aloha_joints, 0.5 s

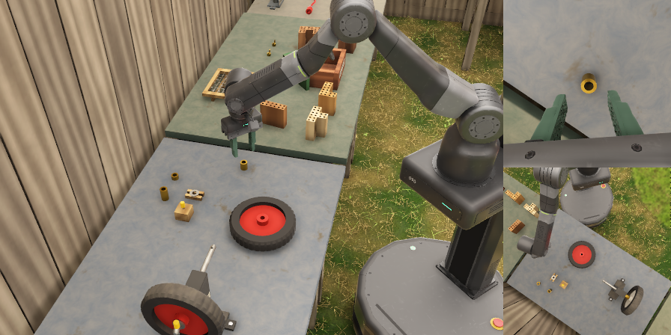R joints 36 59 64 0 58 56, 519 -422 72, 0 0 -100, 100 -4 0, 46. Torso joints 485. Camera 1122 668 1086, -38 -65 -66, -85 52 -3
[0.637, 1.022, 1.114, -0.002, 1.006, 0.978, 0.42, 0.485]

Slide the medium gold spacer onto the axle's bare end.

[0.632, 1.071, 1.118, -0.002, 0.953, 0.983, 0.42, 0.485]
